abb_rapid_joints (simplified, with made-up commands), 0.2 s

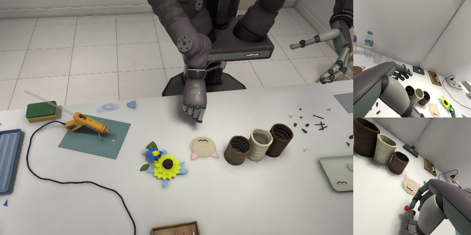R joints 52 29 55 111 92 -37 -119, 576 -262 30, 1 0 -100, 99 -16 1, 0, tips 17 31 121, 18 49 122, 7 36 68, -9 35 60, -23 34 53. L joints -35 8 -21 108 43 16 7, 607 37 278, 18 -84 -51, -96 -25 8, 114, tips 15 24 137, 21 -109 141, 4 -109 141, -13 -110 136, -28 -111 118. Torso joints 359. Camera 1128 -465 722, -62 15 -77, 17 98 5
T_ROB_R: MoveAbsJ [52.3,28.8,54.7,110.7,92.4,-37.0,-118.6], v10, fine, tool0;
T_ROB_R: g_MoveTo 0.0;
T_ROB_R: Set_thumb [16.8,31.0,121.1];
T_ROB_R: Set_index [17.9,48.9,122.2];
T_ROB_R: Set_middle [7.2,36.1,68.4];
T_ROB_R: Set_ring [-9.0,35.4,59.6];
T_ROB_R: Set_little [-23.2,34.3,53.2];
T_ROB_L: MoveAbsJ [-34.8,8.4,-21.4,107.8,43.0,15.9,7.5], v10, fine, tool0;
T_ROB_L: g_MoveTo 114.2;
T_ROB_L: Set_thumb [15.1,24.4,137.4];
T_ROB_L: Set_index [21.1,-109.3,140.6];
T_ROB_L: Set_middle [4.0,-109.3,140.5];
T_ROB_L: Set_ring [-12.6,-110.0,135.9];
T_ROB_L: Set_little [-28.0,-111.1,118.1];
Set_torso [359.5];

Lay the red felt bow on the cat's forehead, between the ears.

T_ROB_R: MoveAbsJ [47.4,37.6,53.8,98.3,94.5,-41.4,-127.5], v300, fine, tool0;
T_ROB_R: g_MoveTo 0.5;
T_ROB_R: Set_thumb [16.8,33.2,120.4];
T_ROB_R: Set_index [18.3,45.9,120.7];
T_ROB_R: Set_middle [7.2,35.6,68.7];
T_ROB_R: Set_ring [-9.0,34.7,59.9];
T_ROB_R: Set_little [-22.7,34.0,53.6];
T_ROB_L: MoveAbsJ [-34.8,8.4,-21.4,107.8,43.1,16.0,7.4], v10, fine, tool0;
